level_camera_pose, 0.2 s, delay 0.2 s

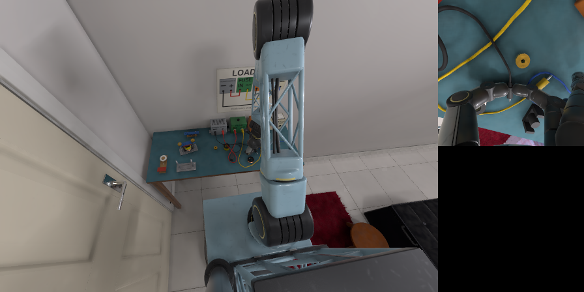R 239 859 548, 10 99 8, 79 -12 60, 5, tips 0 -17 156, 30 120 161, 0 11 159, -30 120 161. Camera 1664, 0 83 56, 100 0 0
R560715387510599508579488560005t500500500i500500500m500500500r500500500

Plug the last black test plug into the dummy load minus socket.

R560715387510599508579487560000t500514492i500488509m500478486r500490508
